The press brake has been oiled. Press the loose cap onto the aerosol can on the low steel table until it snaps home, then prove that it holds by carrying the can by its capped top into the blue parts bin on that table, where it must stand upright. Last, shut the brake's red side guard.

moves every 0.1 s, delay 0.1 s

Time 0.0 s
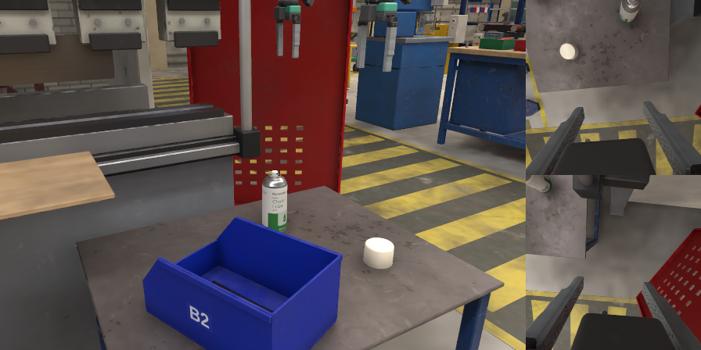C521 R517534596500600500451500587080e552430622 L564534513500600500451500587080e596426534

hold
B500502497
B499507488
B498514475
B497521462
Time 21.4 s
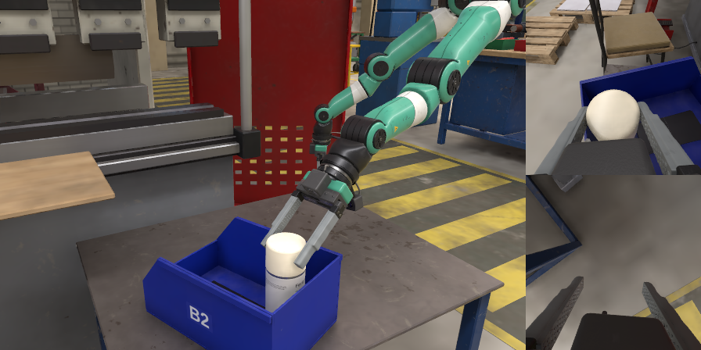C521 R549648616500600500520500598080e593544612 L504593396443564449433500574064e583534467

hold
hold
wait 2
L499500500
L499501500
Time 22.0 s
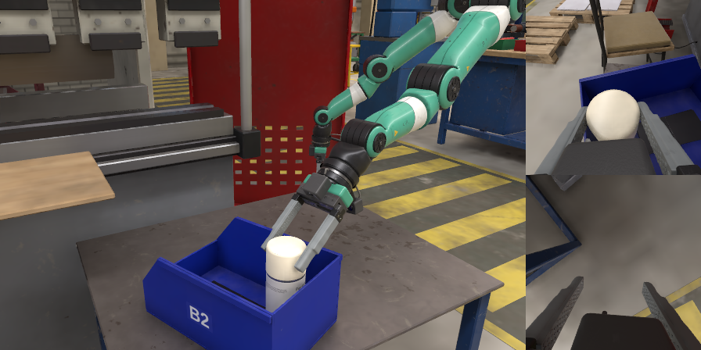C521 R549650616500600500520500598080e593545613 L504594396443564449433500574064e583537467

L498504500
L497507500
L498506501
hold
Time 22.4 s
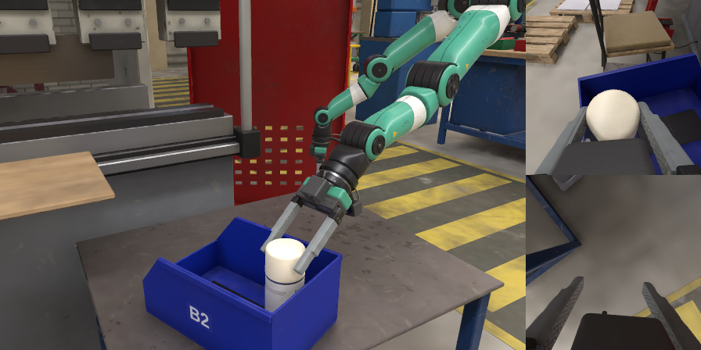C521 R549650616500600500520500598080e592545613 L504596396443564448433500574064e582535466

hold
L500500500
hold
hold
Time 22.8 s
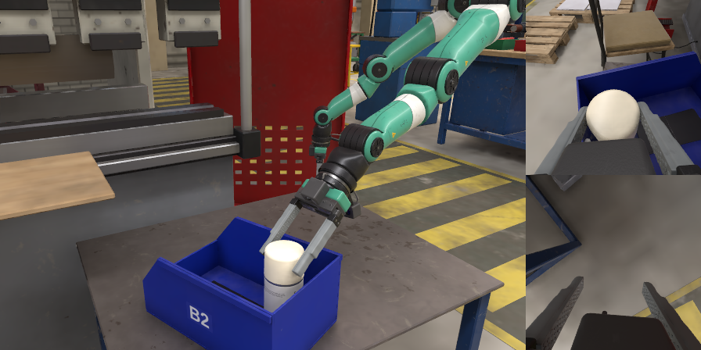C521 R549650616500600500520500598080e592545613 L503596397443564448433500574064e581534466

L500501500500501500516
hold
hold
L500501500
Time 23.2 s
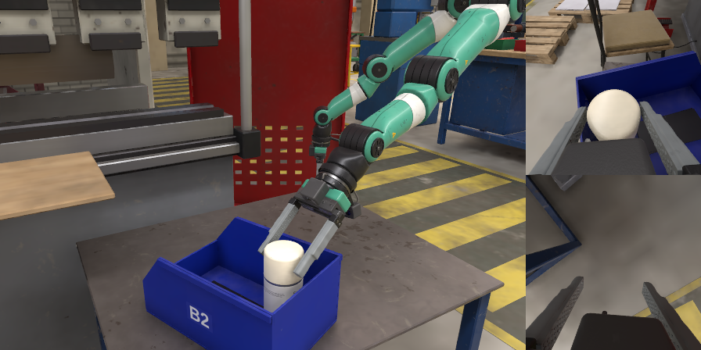C521 R549650616500600500520500598080e592545613 L503596397442564449434500575078e581533466

R500501501
R501505505501502502500 L503498503499500501500
R504510510502503503500e515516503 L508494507
R506513514503504504500e521521503 L513492512498500502500
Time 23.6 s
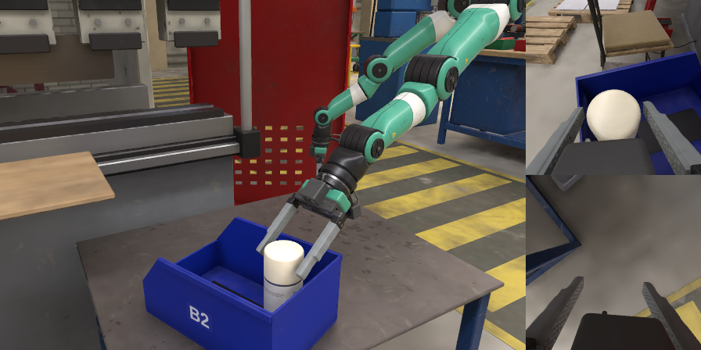C521 R549650617499600501521500598080e594547613 L503596397442563449434500575080e584539468

R509514516503504504500e523522503 L515490513498500502500
R508514517503505505500 L515488513497500503500
R513517525504508508500 L520482518497500504500
R522519535506511510500 L528477525496500505500
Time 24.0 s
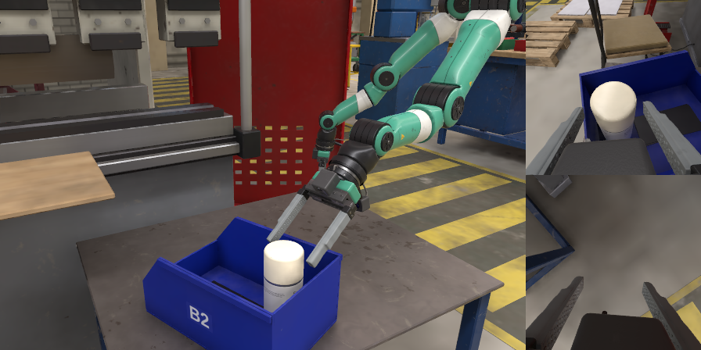C521 R552655623493600504526498596080e603555614 L509592402440560447434500575080e593552476

R533517543507514512500 L534475530495500506500
R538511546508515513500 L533476528495500505500
R541504546508516513500 L521483519496500504500
R543497545509516512500 L509491508
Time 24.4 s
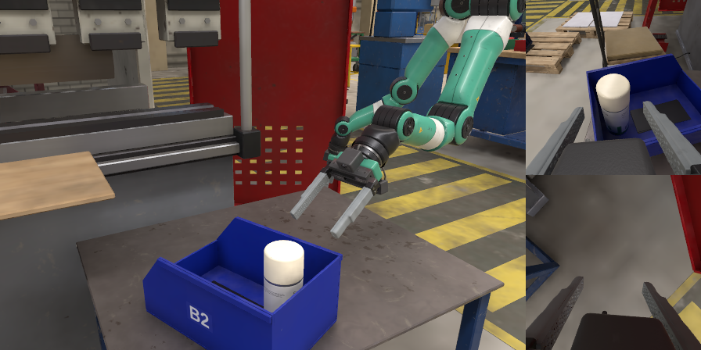C521 R562661636482598513541495591080e620565615 L519585411437554444434500575080e603562485

R545491543509516511500 L501497501
R546487542509516510500
R548482540509517510500
R549479538509517509500
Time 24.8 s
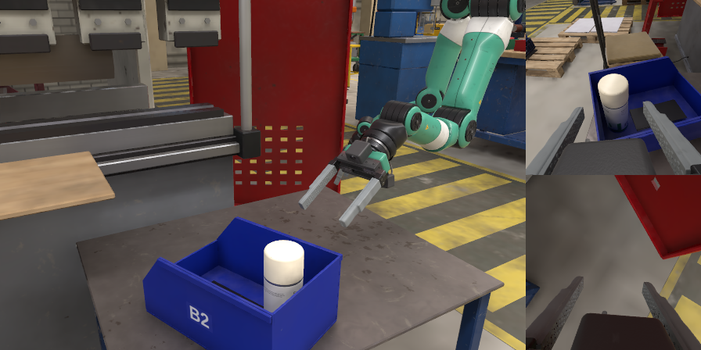C521 R580658654472592529561494579080e646571610 L522582413436552443434500575080e605564488

R549476536510517509500
R550474534510517508500
R550472532510518507500
R550471531510518507500
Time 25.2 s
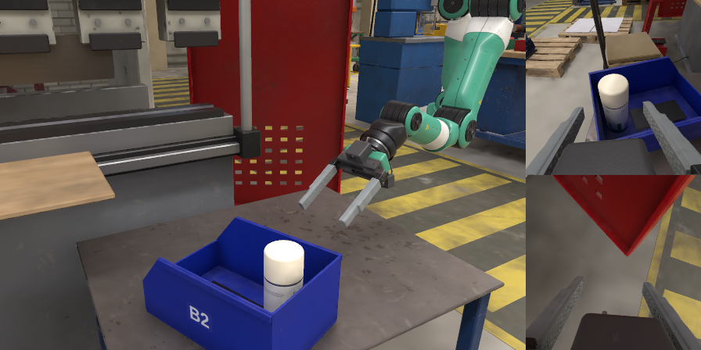C521 R596650665470585543575494566080e656571602 L522582413436552443434500575080e605564488

R549471529511519507500
R548471528511519506500
R548472527511519505500
R548472527511518505500
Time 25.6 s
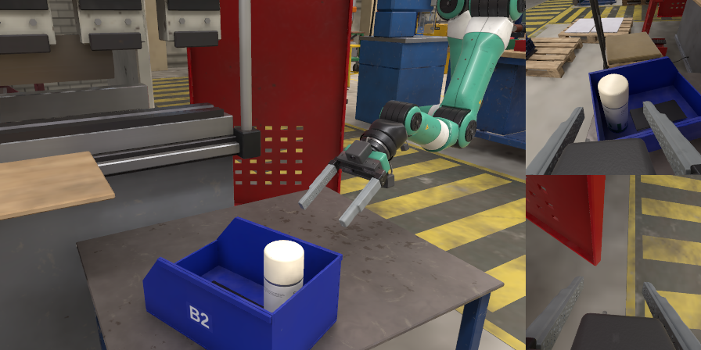C521 R614639675474576559589494546080e660569591 L522582413436552443434500575080e605564488

R548473526511518505500
R548473526511518505500
R548475525511519504500
R549476524511519504500
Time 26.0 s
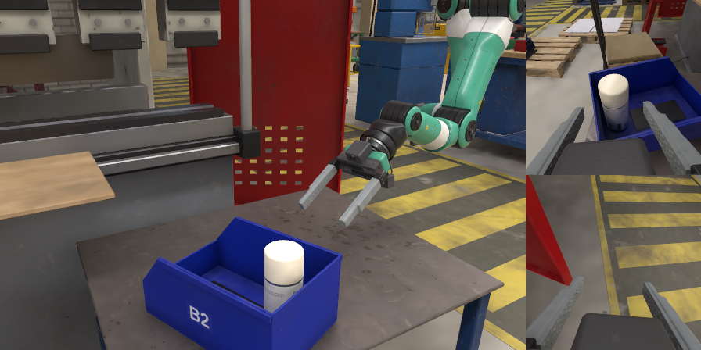C521 R631629684484566573597496524080e657567584 L522582413436552443434500575080e605564488

R547478522511517504500
R543480520510515503500
R529487514507511502500
R515494507
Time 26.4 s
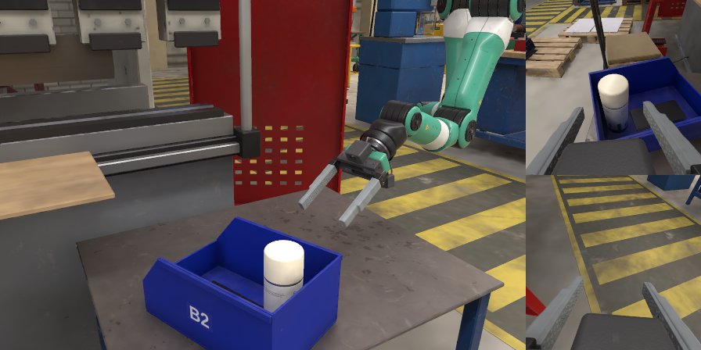C521 R647621692498556583600499503080e650567583 L522582413436552443434500575080e605564488

hold
hold
hold
hold
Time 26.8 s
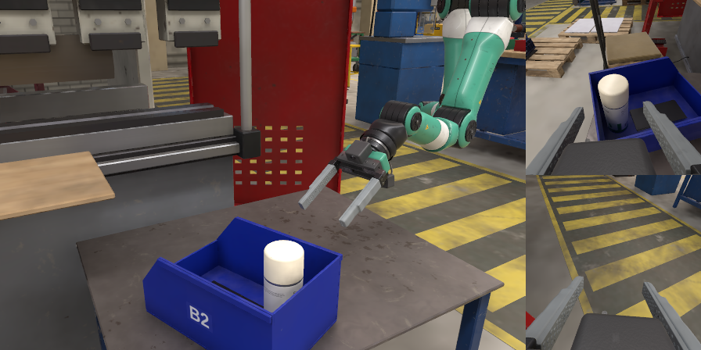C521 R651619694502553585600500498080e649567583 L522582413436552443434500575080e605564488

hold
hold
L500500501
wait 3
R485490508502494501460
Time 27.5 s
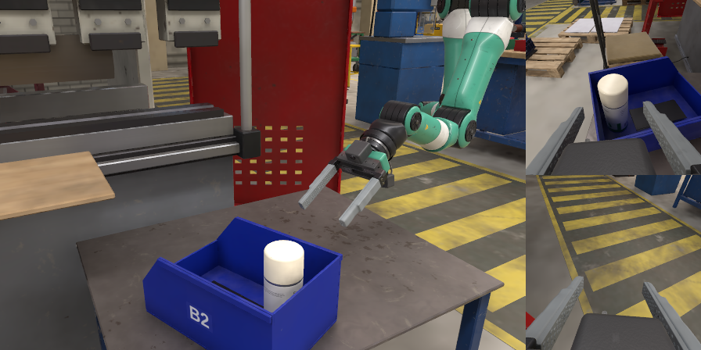C521 R651619694502553585600500498080e649567583 L522582413436552443434500575080e605564488

R469481517504488502460
R454474528506482504460
R449474534506480504460
R447476539506480505460
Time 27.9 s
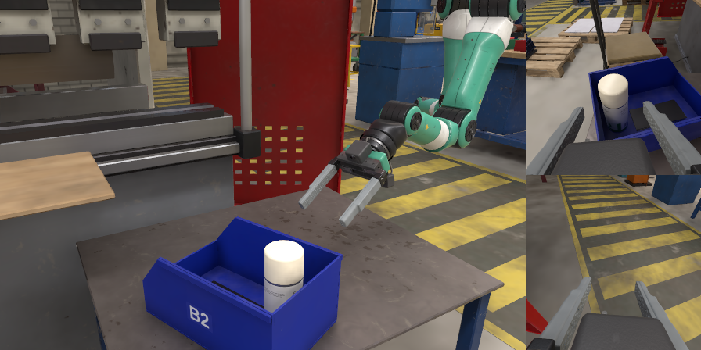C521 R640613700488549586599503513052e650568586 L522582413436552443434500575080e605564488

R447478541506480504460
R449478543506481504470
R449477543506481504500
R450476542506481504500
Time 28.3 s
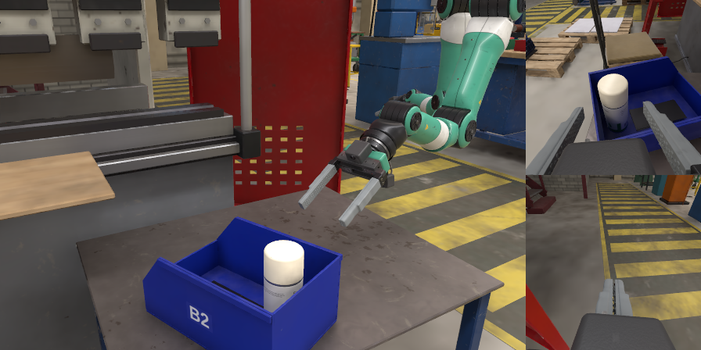C521 R621605715465541584593505536000e650571601 L522582413436552443434500575080e605564488

R449475539507481504500
R447472534508481504500
R445470528508480504500
R442471516508480504500
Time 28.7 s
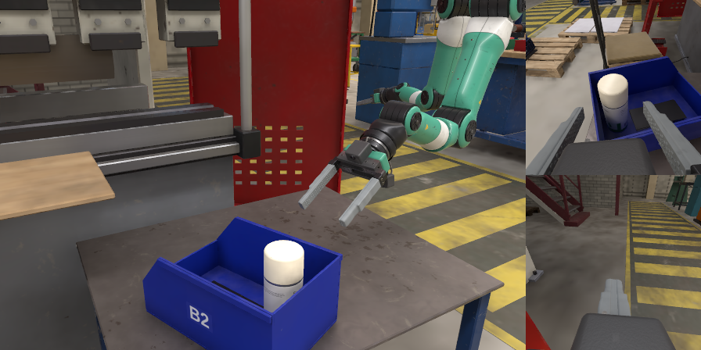C521 R600594730441530575580505560000e647569624 L522582413436552443434500575080e605564488

R440473505509480505500
R440479487509481504500
R445485473508483504500
R463493463505489502500
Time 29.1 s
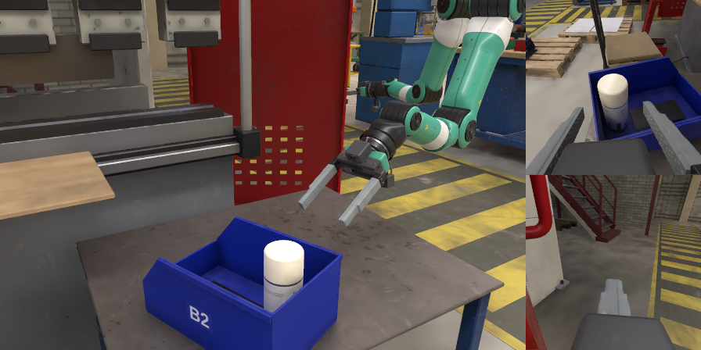C521 R581586730426521563565502576000e644567632 L522582413436552443434500575080e605564488

R483497459
R497500460500497500500
R501500461500496500500
R499500457499495499500
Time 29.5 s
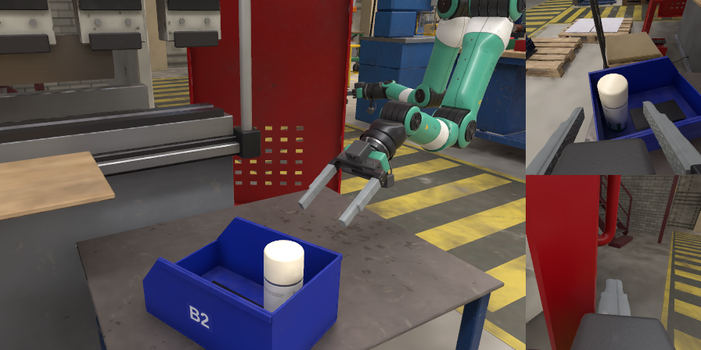C521 R574585716421518558559500581000e644569624 L522582413436552443434500575080e605564488

R498500453499494499500
R497500447499493498500
R496501442499492498500
R492500437499491498500
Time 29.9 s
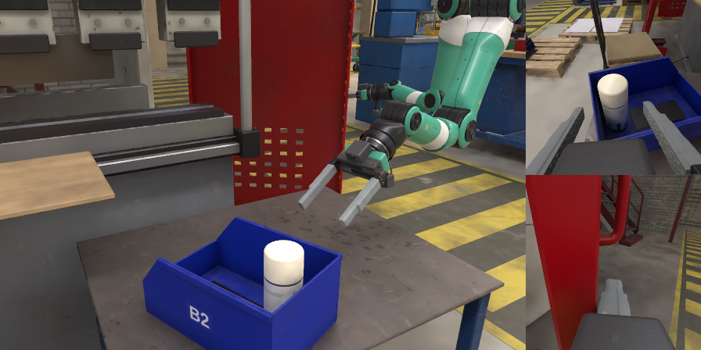C521 R574585698417520552553500585000e648571612 L522582413436552443434500575080e605564488

R490500434498491498500
R487500433499490498500
R485500433499490498500
R482500434499490497500
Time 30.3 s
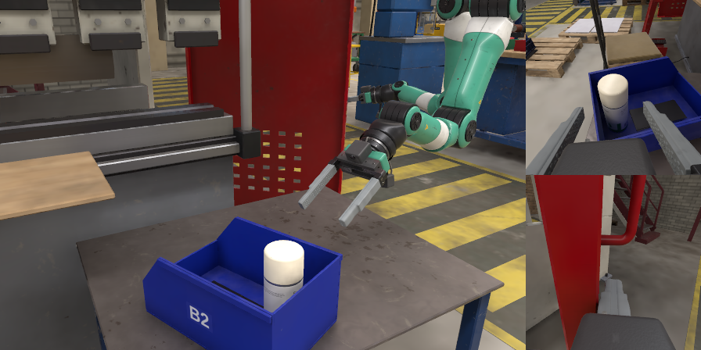C521 R570585674412524542543500590000e655570598 L522582413436552443434500575080e605564488

R479500435499490497500
R476499436499490497500
R474499437499489498500
R472499437499489497500
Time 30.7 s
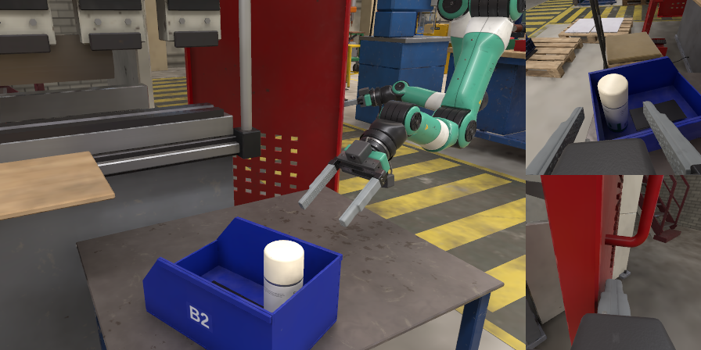C521 R562585651409528531532500595000e666568594 L522582413436552443434500575080e605564488

R469500438499489497500
R466500439499489497500
R464500440499489497500
R462500442499489497500
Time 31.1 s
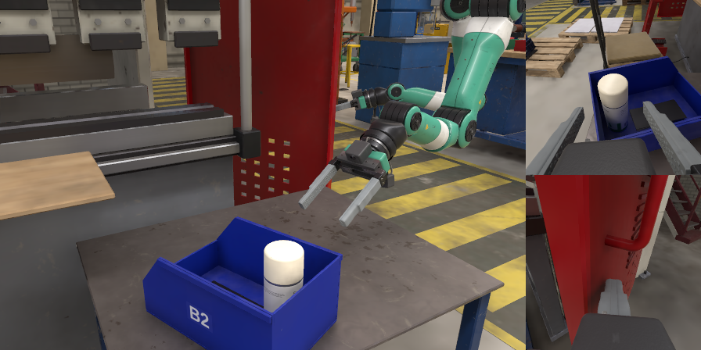C521 R551585629407532518519499598000e669569602 L522582413436552443434500575080e605564488

R460499443499489497500
R458500446499489497500
R457500448499489497500
R458500452499490497500
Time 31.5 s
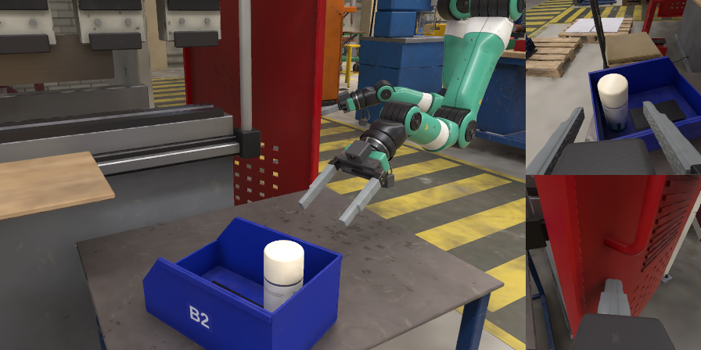C521 R536585609407536506506500600000e657571608 L522582413436552443434500575080e605564488

R459500456500490497500
R460500461500491497500
R462500465500491497500
R464500470500492497500
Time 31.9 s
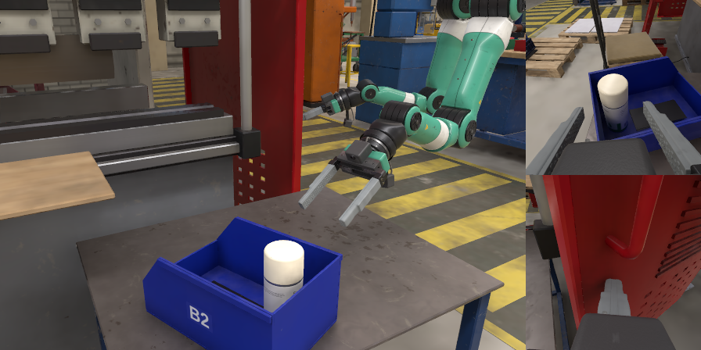C521 R521585593408539495495500600000e640571606 L522582413436552443434500575080e605564488

R467499473500493498500
R469499477500494498500
R472499479500495498500
R475500483500495498500
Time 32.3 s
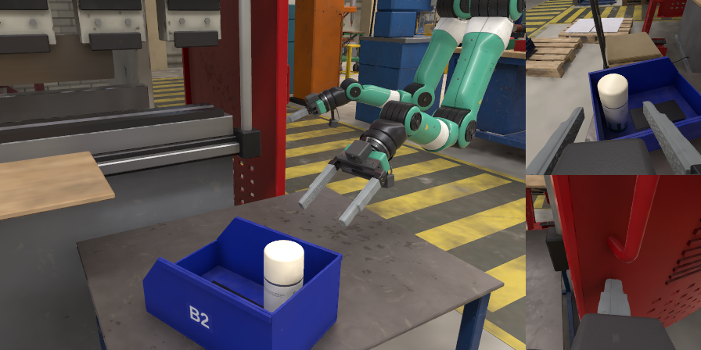C521 R508585583410542487485500599000e623566602 L522582413436552443434500575080e605564488

R478500485500496499500
R481500488500496499500
R484500490
R490500494500498499500
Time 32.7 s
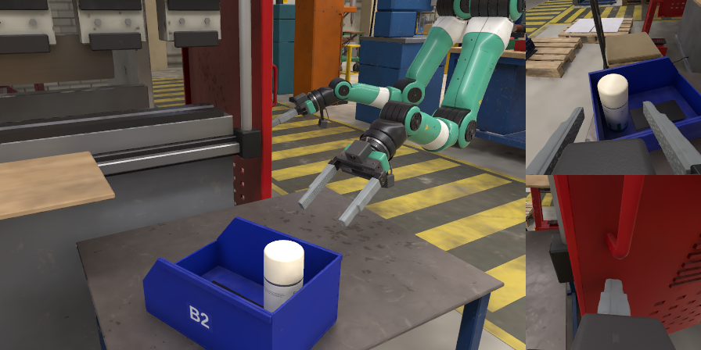C521 R501585578411543483481500598000e616563601 L522582413436552443434500575080e605564488

hold
hold
hold
R514497508500500500540
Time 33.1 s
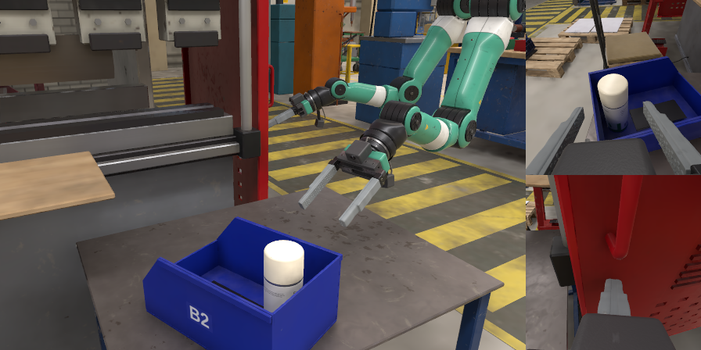C521 R499585577412544482480500598000e613562600 L522582413436552443434500575080e605564488

R529494516500500500540
R544492524500500500540
R549491527500500500540
R547491526500500500540
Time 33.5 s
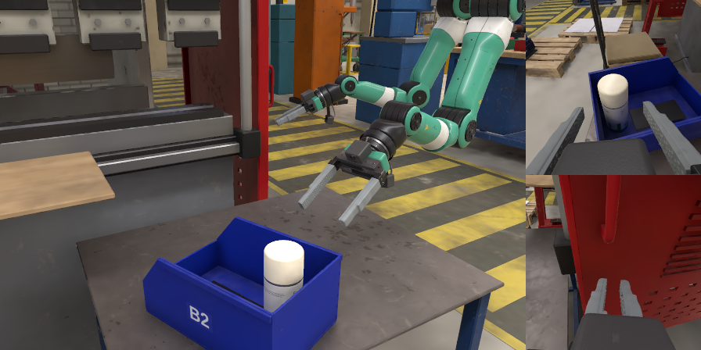C521 R510583583412544482480500598025e622566603 L522582413436552443434500575080e605564488

R541492523500500500540
R526495515500500500534
R512497507
hold
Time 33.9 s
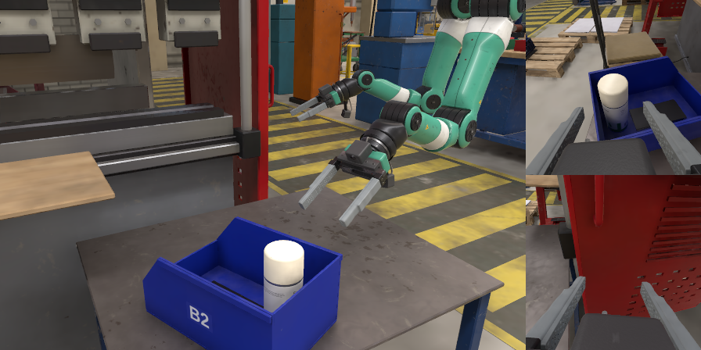C521 R523580590412544482480500598080e635570607 L522582413436552443434500575080e605564488

hold
hold
hold
hold
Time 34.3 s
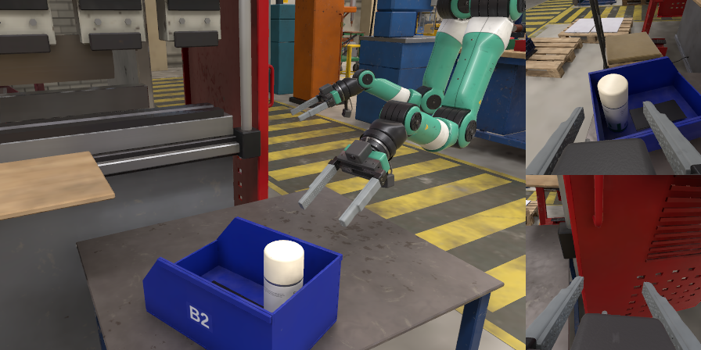C521 R523580590412544482480500598080e636570607 L522582413436552443434500575080e605564488

hold
hold
hold
hold
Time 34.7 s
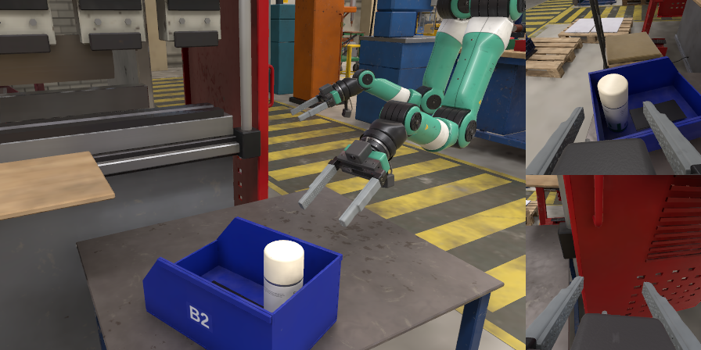C521 R523580590412544482480500598080e636570607 L522582413436552443434500575080e605564488

hold
hold
hold
hold
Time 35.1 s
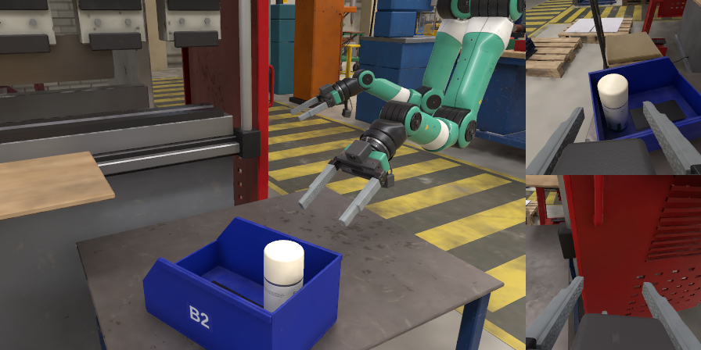C521 R523580590412544482480500598080e636570607 L522582413436552443434500575080e605564488

done
